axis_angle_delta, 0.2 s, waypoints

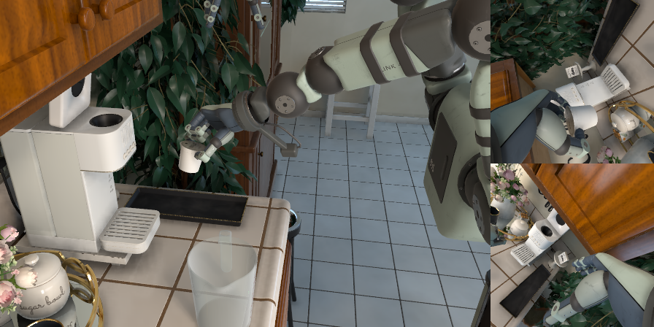R 535 -73 474, 0 0 -100, 100 0 0, 81, tips 13 -10 103, 18 89 104, 3 90 105, -11 90 102. L 574 145 304, 65 45 -61, -57 82 0, 23, tips 12 -15 90, 14 -64 91, 5 -38 53, -9 -36 47. Camera 367 820 678, 14 -86 -49, -99 -16 0

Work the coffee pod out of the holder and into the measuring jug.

right position: 0.0 0.0 0.0; rotation: -0.13 -0.99 -0.06 0.1
left position: -2.7 3.0 -3.0; rotation: -0.51 0.84 0.18 2.8; gripper: 0.8; thumb: 0.0 -0.3 0.0; index: 0.0 0.4 -0.1; middle: 0.0 0.0 0.1; ring: 0.0 0.1 0.1
